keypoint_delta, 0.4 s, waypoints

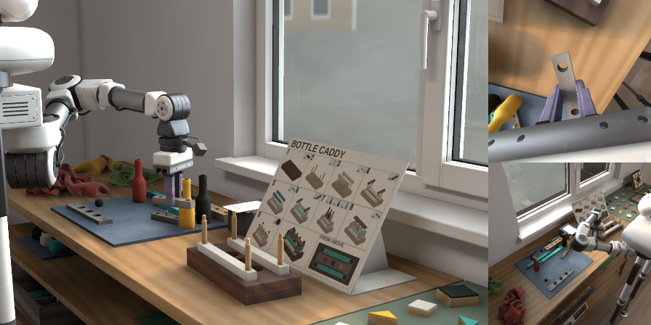R -171 404 1707, -1 100 0, -42 0 -91, 22. Base. Camera 538, 0 18 98, 100 0 0

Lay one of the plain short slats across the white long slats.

R588469380487500484520501520 B500500500
